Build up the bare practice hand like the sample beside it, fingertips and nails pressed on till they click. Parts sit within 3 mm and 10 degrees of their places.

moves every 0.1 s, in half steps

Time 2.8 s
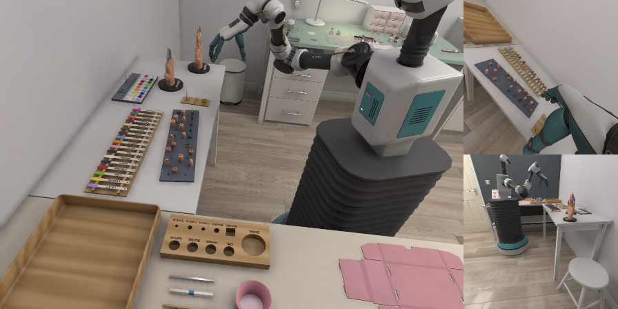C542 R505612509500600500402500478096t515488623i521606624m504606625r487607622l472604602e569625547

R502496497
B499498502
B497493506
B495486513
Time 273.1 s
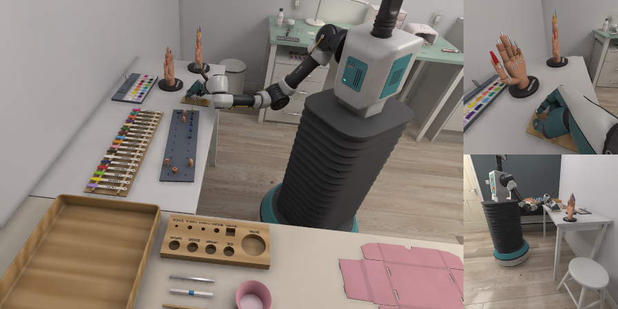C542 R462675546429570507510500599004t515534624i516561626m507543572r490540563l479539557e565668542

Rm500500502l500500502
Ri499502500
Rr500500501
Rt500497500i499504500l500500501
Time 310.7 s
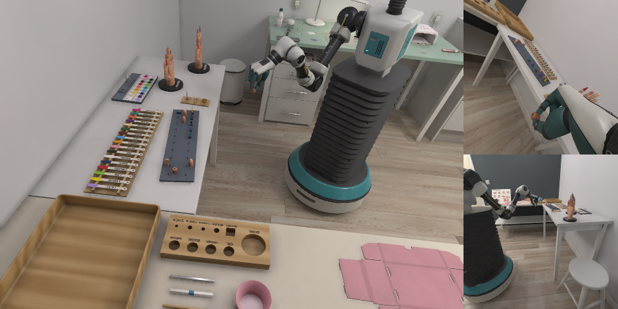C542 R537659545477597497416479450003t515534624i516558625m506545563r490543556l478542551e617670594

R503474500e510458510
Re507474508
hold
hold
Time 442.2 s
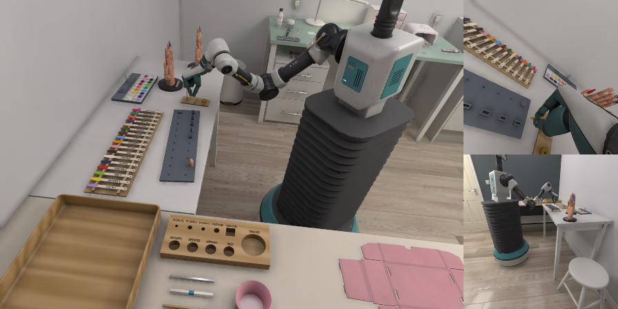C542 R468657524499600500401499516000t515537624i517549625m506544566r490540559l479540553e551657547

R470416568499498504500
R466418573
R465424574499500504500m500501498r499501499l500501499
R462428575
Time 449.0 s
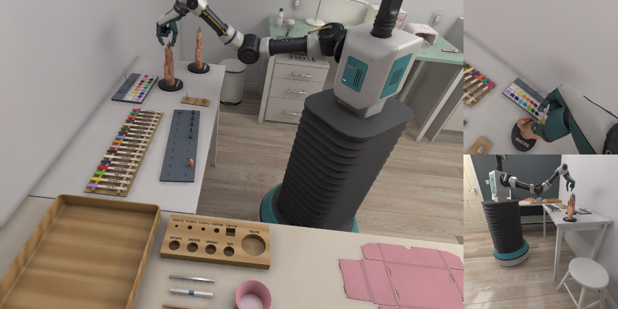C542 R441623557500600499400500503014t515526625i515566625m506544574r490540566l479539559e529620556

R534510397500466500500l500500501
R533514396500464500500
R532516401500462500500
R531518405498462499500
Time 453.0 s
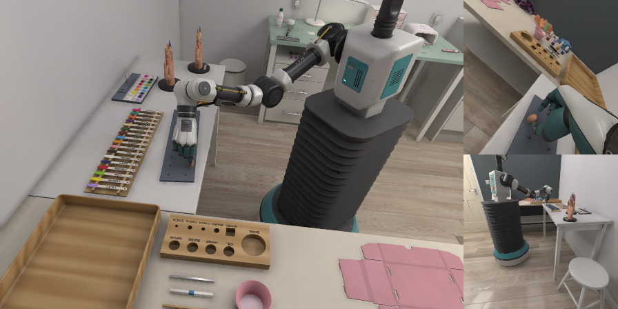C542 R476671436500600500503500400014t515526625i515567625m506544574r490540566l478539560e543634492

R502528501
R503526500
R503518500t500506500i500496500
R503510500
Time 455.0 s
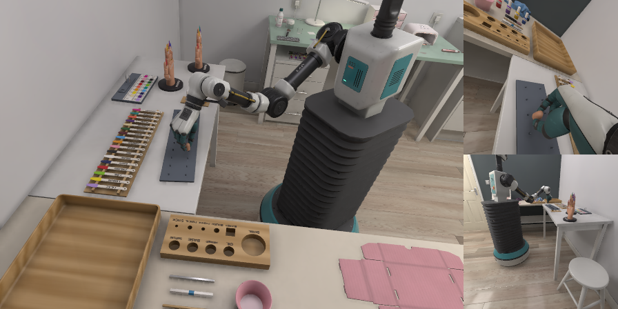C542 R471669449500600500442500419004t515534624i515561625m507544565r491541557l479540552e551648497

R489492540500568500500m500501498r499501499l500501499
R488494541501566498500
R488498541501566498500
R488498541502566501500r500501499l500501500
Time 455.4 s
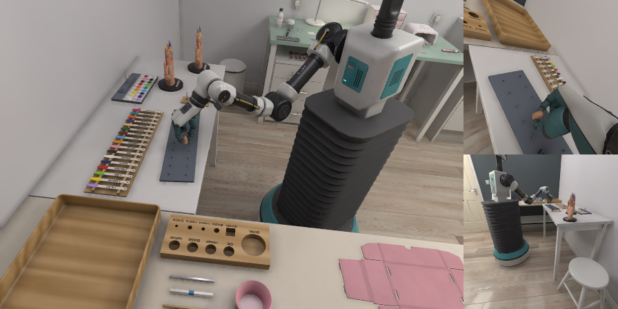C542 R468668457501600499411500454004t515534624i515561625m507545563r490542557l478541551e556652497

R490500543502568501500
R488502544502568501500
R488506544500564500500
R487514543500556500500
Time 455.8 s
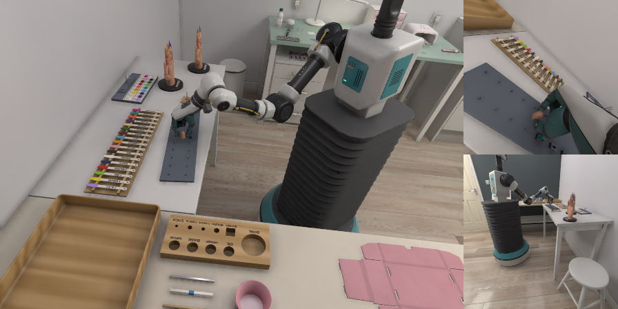C542 R466670466500600499400500499004t515534624i515561625m507545563r490542556l478542551e558653496

R489520537502542501500
R494526528503528500500
R499528514
R502522504
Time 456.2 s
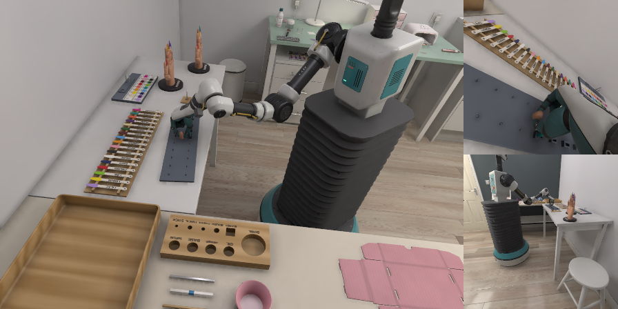C542 R464676471500600500401500516004t515534624i515561625m507545563r490542556l478542551e557654497

R504512498
R504504498
hold
hold
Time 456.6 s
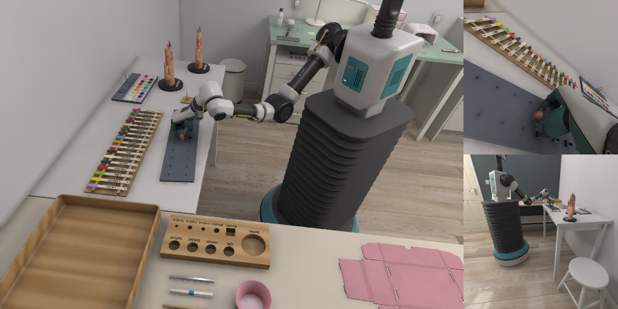C542 R464677471500600500401500515004t515534624i515561625m507545563r490542556l478542551e558655497

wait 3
Rt501505499i501494499
R503500500t500501500i500499500
Rt500498500i500502500
Rt500496500i500504500
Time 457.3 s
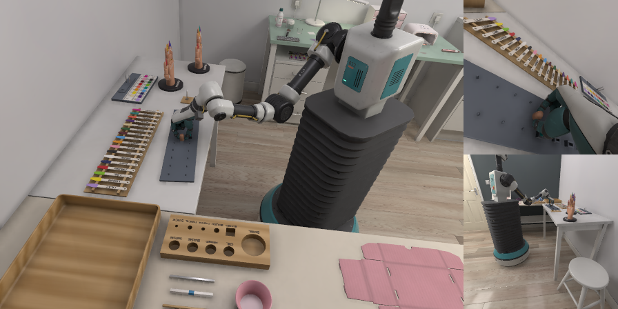C542 R464678471500600500401500515006t515533624i515562626m507545563r490542556l478542551e558655497

Rt500494500i500506500m500500502r500499502l500499501
Rt500494500m500500504r500497503l501498505
Ri500502500m500500505r500499506l500499503
Rm499500506r500499504l501499505
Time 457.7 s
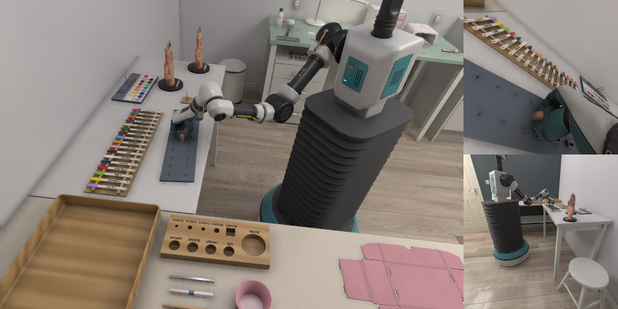C542 R464678471500600500401500515015t515526624i515568626m507545567r490540560l478540554e558655497

R501484498m500499504r500500503l500499504
R501466498m500500502r500500502
R501458498499488502500m500500502r500500502l500499502
R503466500500464500500m500500502r500500502
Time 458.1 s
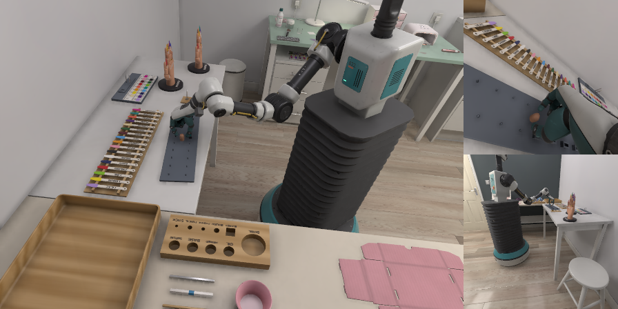C542 R464673471500600500401500513015t515526624i515568626m507544571r490540563l478539558e557654497

R503478502500444500500r500500502l501500501
R503484500500434500500m500500502r500500502
R503488500500432500500
R501486498499430502500
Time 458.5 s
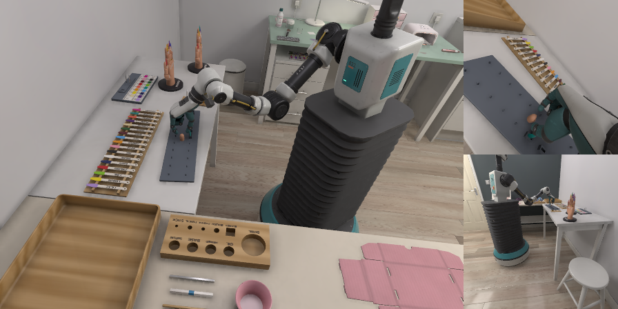C542 R464670471500600500405500470015t515526624i515568626m507544573r490540566l479539559e554655504

R503486500499430502500m500499501
R504486498500428500500
R504488498500430500500
R501488498498430499500
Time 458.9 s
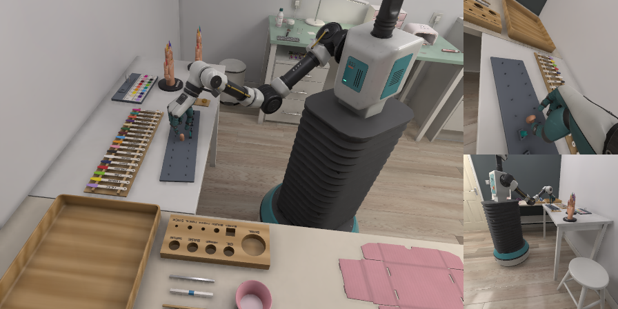C542 R464668471499600501431500428015t515526624i515568626m507543574r490540566l479539559e548653512

R501488498498430499500t500502500i500497500
R502486497500432500500t500506499i500493498m500500499r500500499l500500499
R505490496499438502500t500502500i500498500m500501500r500501500l500500501
R505492496499446502500t500505499i500495499m500500499r500500499l500500499
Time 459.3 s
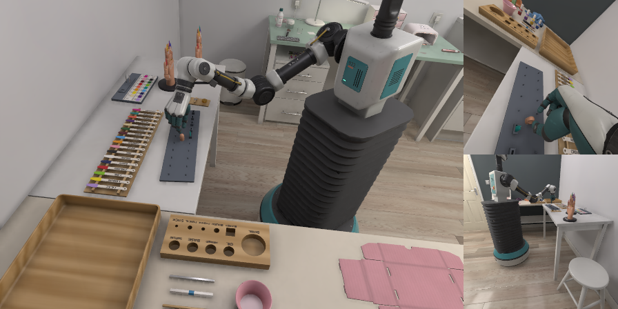C542 R464667470499600500472500404009t515529624i516563625m507543573r490540565l479539559e540645515

R504498498498460499500t500499500i500501500m500500501r500500501l500500501
R503502500500472500500t500505499i500495499m500500499r500500499l500500499
R503506500500484500500t500499500i500499500m500500501r500500501l500500501
R503504500t500504499i500496499m500500499r500500499l500500499
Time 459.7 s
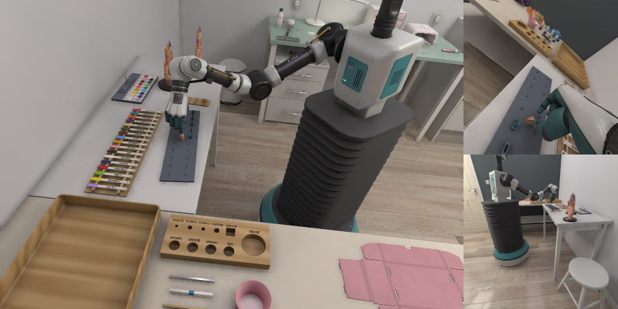C542 R464668470500600500494500400005t515532623i516560624m507543573r490540565l479539559e537640515

R503500500t500498501i500503501m499500501r500500501l500500501
R503498500
Rm500500501
Ri499502500
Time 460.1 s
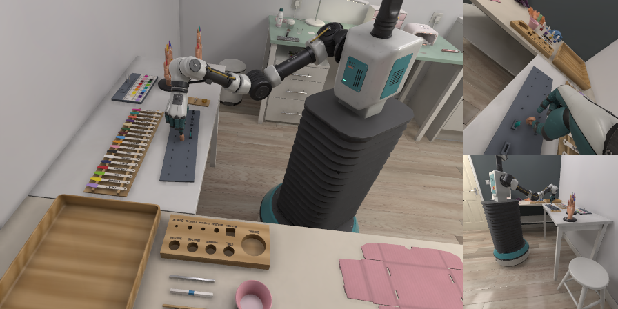C542 R464668470500600500494500400009t515530624i515563625m506543574r490540566l478539560e537640515

hold
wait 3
R500508500
R500520500
R500524500503500500500
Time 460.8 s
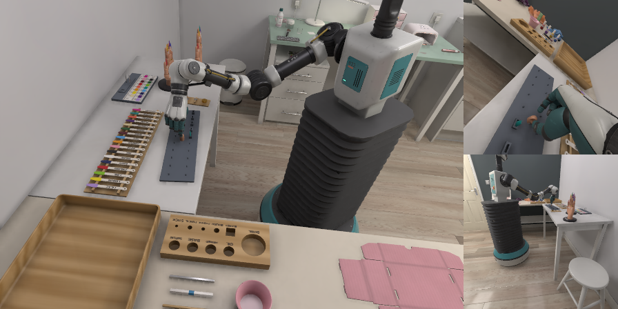C542 R464671470500600500494500400009t515530624i515564625m507543574r490540566l478539560e537640515

R502520501t500505500i500496500
R503512500500500500500
R503506500t500505500i501496500
R503500500t500504500i501496500
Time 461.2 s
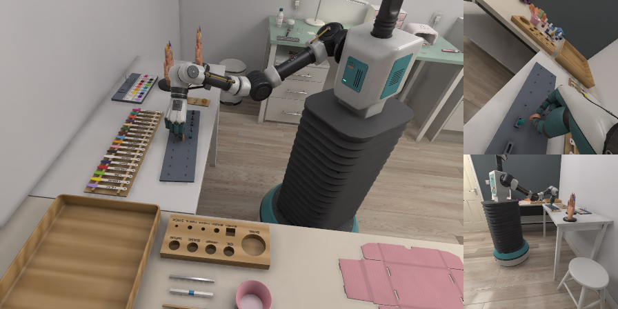C542 R464674470500600500494500400002t515535624i516560625m507543574r490540566l478539560e537641514

Rt500504500i501496500
Rt500505500i500496500
Rt500503499i500497499
R503494500t501509497i501491497m500500498r500500498l501500498
R503478502500504500500t502515494i503485494m500500497r500500497l501500497
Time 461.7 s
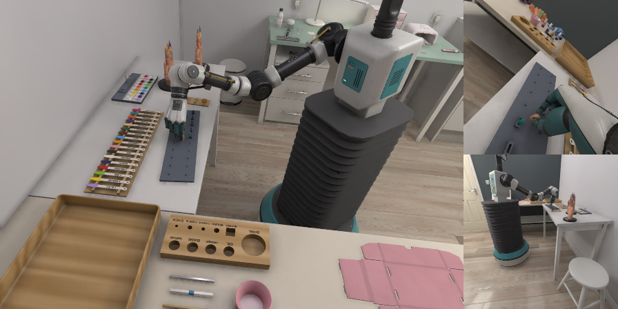C542 R464674470500600500494500400000t515537625i516558625m507543574r490540566l479539560e537641514

R501456508500510500500t502517493i503484493m500500497r500500497
R497434523499518502500i503483493m500500497r500500497l501500497
R492420539499526502500m500500497r500500497
R487416559499534502500m500500497r500500497l500500498
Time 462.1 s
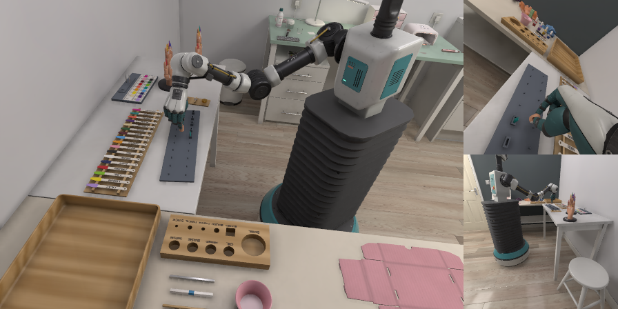C542 R463663475500600500482500402000t515538624i517557625m507544570r490540562l479539556e537641518

R483418571500538500500m500500497r500500497l500500498
R483428578500540500500
R482434582499544502500m500500497r500501497l500501498
R481438586499546502500
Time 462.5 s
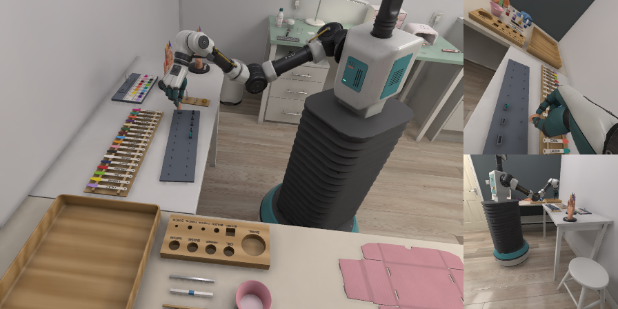C542 R459648490499600499455499411000t515538624i517557625m507544567r491540559l479540554e534640530

R480440588499548502500m500500497l500501498
R480444588499548502500
R480446591499550502500m500501498r499501499l500501499
R480450591499550502500
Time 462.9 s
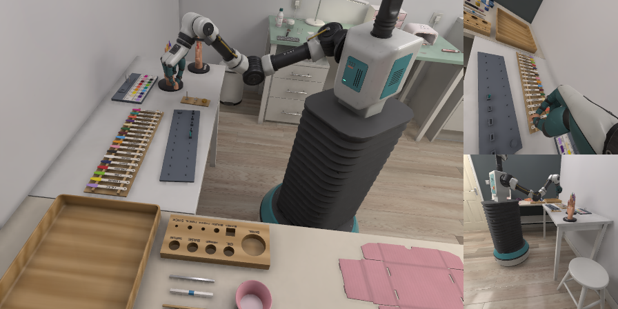C542 R454637509498600498427497431000t515538624i517557625m507544564r490541557l479541552e533637542

R480452594502552501500
R480454594502552501500r500501499l500501499
R479454592500550503500
R479456595500550503500
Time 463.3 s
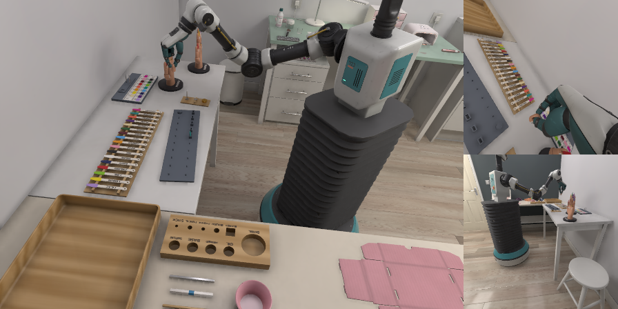C542 R449629528496600499408496462000t515538624i517557625m507545563r490542556l478542551e532632551

R478458597500548503500
R478462597502546501500
R478464597502544501500
R479466595502540501500
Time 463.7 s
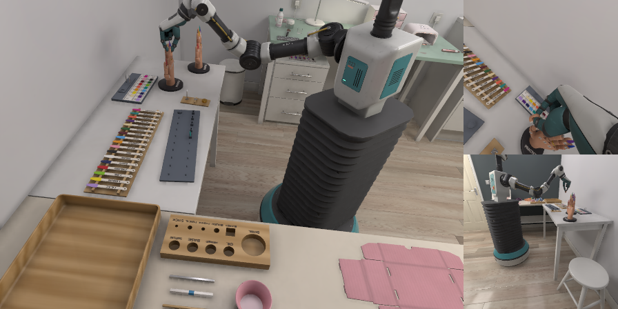C542 R444621548495600501400496494000t515538624i517557625m507545563r490542556l478542551e531626555

R478468600500538503500
R479474595500534503500
R480480591502528501500
R484488576502518501500
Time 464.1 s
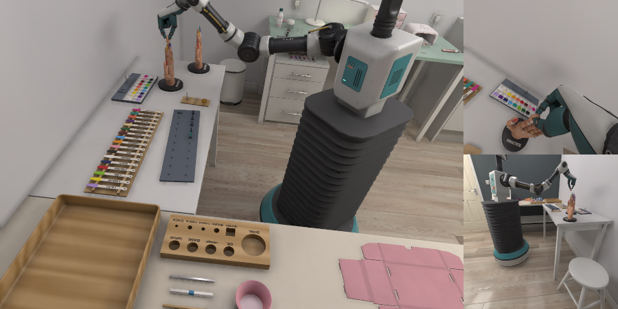C542 R439617568495600502402495518000t515538624i517557625m507545563r490542556l478542551e528618557

R488500561502510501500
R493516538
R499530517
R503534502
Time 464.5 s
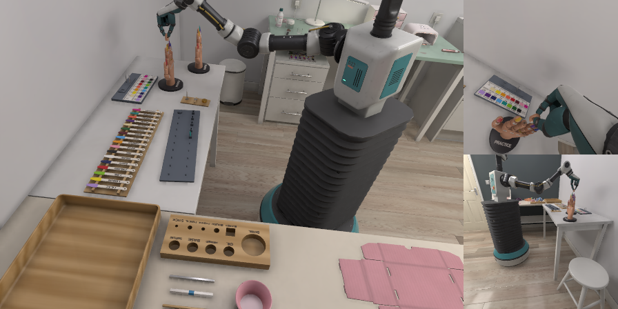C542 R436619577495600502403495523000t515538624i517557625m507545563r490542556l478542551e529616560

R506526499502500501500
R504514498
R504506498
hold
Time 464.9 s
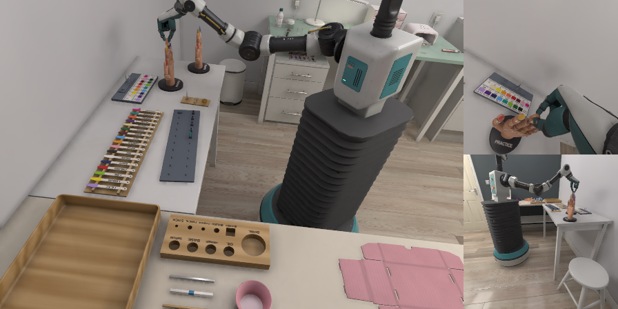C542 R436625577495600503403494523000t515538624i517557625m507545563r490542556l478542551e531619562

Rt503516495r500501500
hold
hold
hold
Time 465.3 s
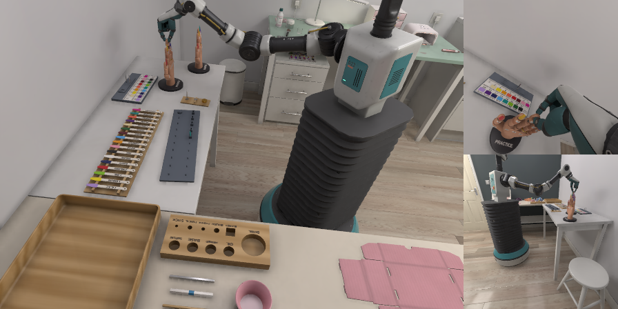C542 R437625577495600503403494523000t516538624i517557625m507545563r490543556l478542551e531620562

hold
hold
R502498497501502496500t503521491i503479491
R502500497501504493500t503522491
R502504497i504478490
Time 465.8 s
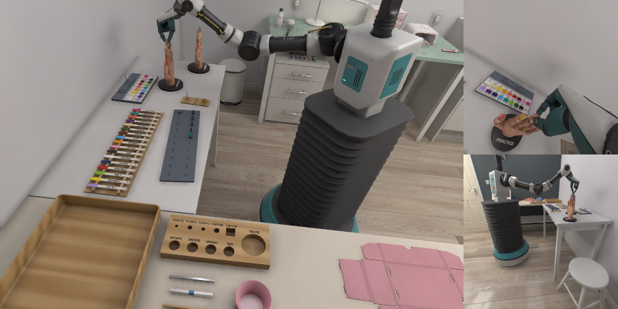C542 R436625577498600503403497524000t516538624i516557625m507545563r490543556l478542551e530618560

R504508498
R506518499
R504526501
R503532500
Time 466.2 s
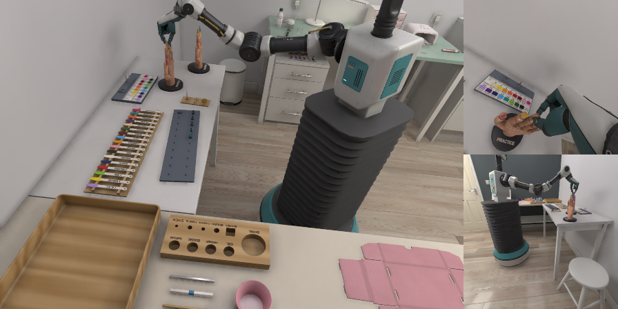C542 R437628577497600503403496524000t516539624i516557625m507545563r490543556l478542551e531620561

R501536498
R501530498
R501526498t502521491
R500514500
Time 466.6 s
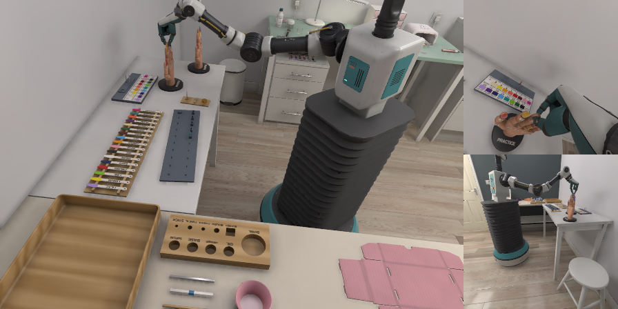C542 R437629577496600503403495524000t516539624i516558625m507545563r490543556l478542551e531621562

R500502500501500496500
R501496498
R501492498
R504490498
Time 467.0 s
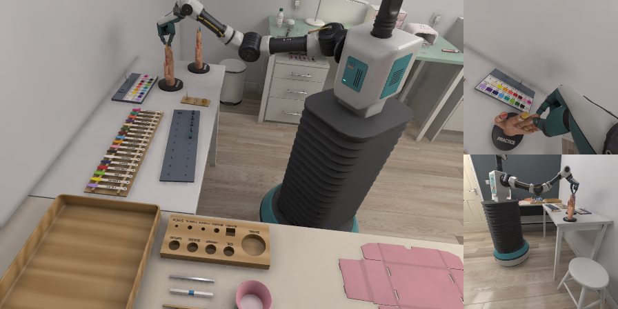C542 R436628577499600503403498524000t516538624i516556625m507545563r490543556l478542551e530620560

Ri504479491
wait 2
R504494501t501512496i502489496
R504496501t500499500i500499500
Rt500498500i500502500
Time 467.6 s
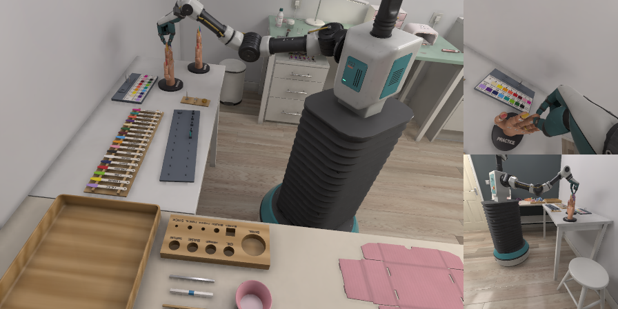C542 R436628577498600504403497524000t516537624i516557625m507545563r490543556l478542551e530620561

R504498498t500496500i499504500
Rt500496500i499504500
hold
Rt500498500i500501500
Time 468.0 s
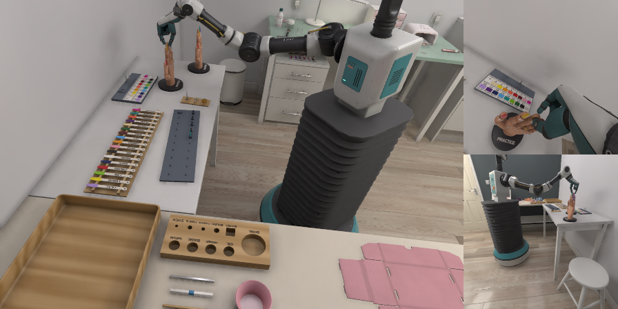C542 R436628577498600504403497524005t515533624i515562626m507545563r490543556l478542551e530620561

hold
R504486498
R505470496
R510462480t500501500i500499500m500499503r500499502l500499501
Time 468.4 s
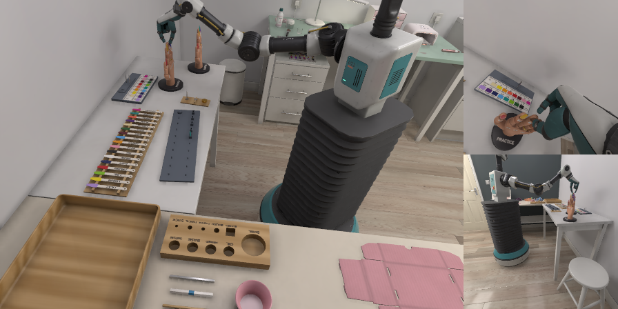C542 R437625577498600504403497524006t515532624i516561625m507545563r490543556l478542551e530619560

R519466456500498500500m500497504r500498506l501498505
R527478430m500499507r500499504l500498504
R534492410500498500500t500499500m500500504r500497504l501498504
R539506398498496499500t500499500i500501500m500500503r500498504l500499504
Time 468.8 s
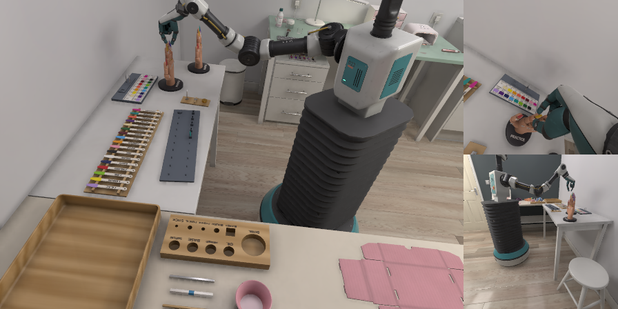C542 R442622561498600504403497523005t515532624i516561626m507543569r490540562l478539556e530623556

R540516397m500500502l501499504
R539522398498496499500l500500503
R539528398m499500502r500501502
R537528400498496499500m499500502
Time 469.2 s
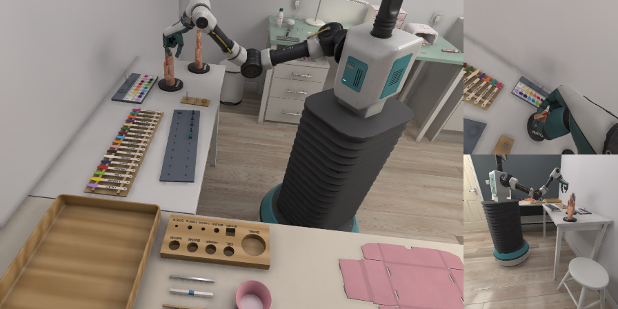C542 R449628541498600503402497521005t515532624i516562626m506543572r490540565l478539559e532633547

R537532400i500499500m500500502
R536534401498496499500m500501502
R538536403498496499500
R538538403498496499500
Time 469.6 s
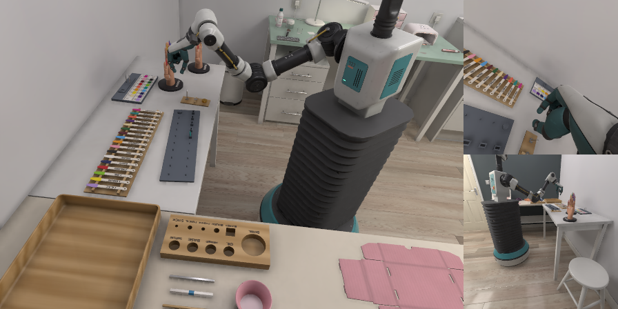C542 R456636520498600502402498518005t515532624i516561626m506543574r490540566l478539559e535642533

R537540404498496499500
R535542406498496499500
R534544407498496499500
R534548407
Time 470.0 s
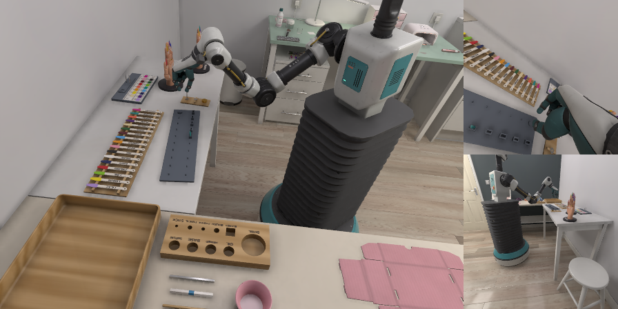C542 R463645501499600501401499516005t515532624i516561626m506543574r490540566l478539559e543649517

R534552407498498499500
R533554412498496499500
R531556418
R528558428
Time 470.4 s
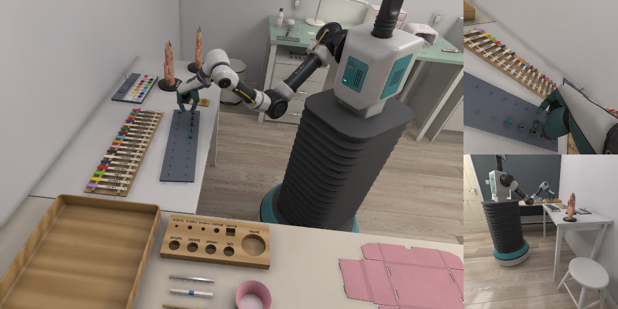C542 R469657483500600500401500514005t515532624i516561626m506543574r490540566l478539559e553654503

R523556442
R515548461
R509540479
R506526492
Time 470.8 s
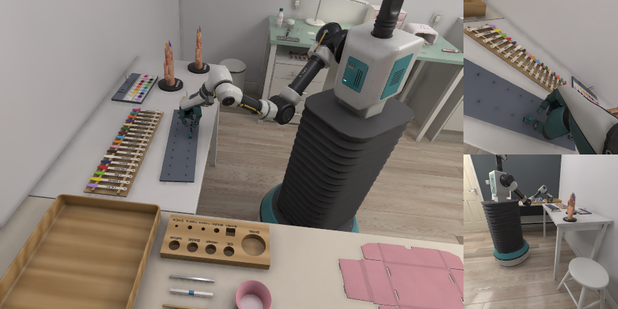C542 R472667476500600500401500514005t515532624i516561626m506543574r490540566l478539559e561657498

R504514498
hold
hold
hold
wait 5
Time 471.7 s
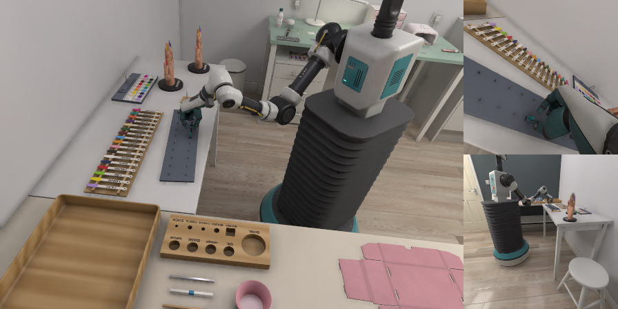C542 R472668476500600500401500514005t515532624i516561626m506543574r490540566l478539559e561658499

R501506498500498500500
R501516498
R502520501
R502516501t500504500i501495500
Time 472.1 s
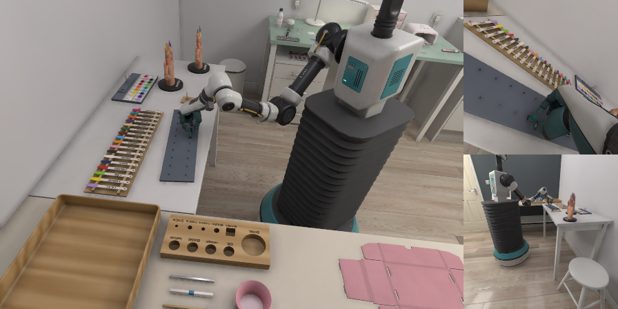C542 R472672476500600500401500513005t515532624i516561626m506543574r490540566l478539559e562659500

R503510500
R504504498i500494500
Rt500504500i500494500
R503498500i500494499
